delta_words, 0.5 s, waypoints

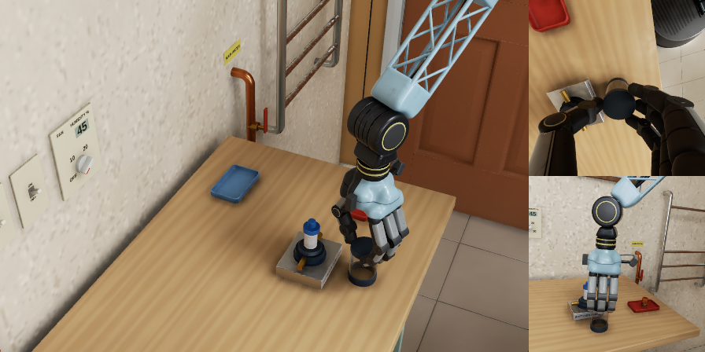R 195 991 1076, -1 100 -1, 70 0 -71, 50, tips 0 -34 175, 30 26 177, 0 40 179, -30 27 177. Camera 1083, 0 61 79, 100 0 0

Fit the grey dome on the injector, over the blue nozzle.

R left 19 up 81 away 9 tipnear 2 ccw 7 close 15t500510497i500501500m500483497r500498500
